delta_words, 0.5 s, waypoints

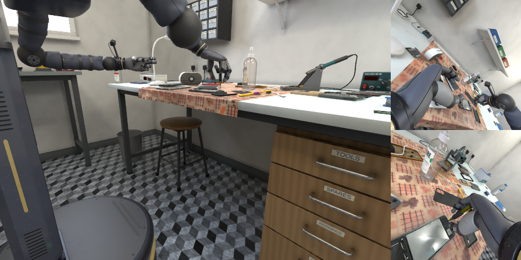R 106 40 887, 18 98 1, 98 -18 -9, 23, tips 15 28 124, 24 65 125, 6 66 125, -10 40 66, -22 39 59. L -229 -49 1072, 85 0 -53, -53 0 -85, 35, tips 15 -22 124, 24 -72 125, 6 -72 125, -10 -40 66, -22 -39 59. Base. Camera 856, 0 29 96, 100 0 0

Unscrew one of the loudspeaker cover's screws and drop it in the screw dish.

R down 9 near 1 tipnear 1 tipleft 1 close 12t500507500i500493500m500494500r500500500l500500500 L right 1 down 1 away 1 tipaway 0 close 1t500500500i500500500m500500500r500500500l500500499 B500500500
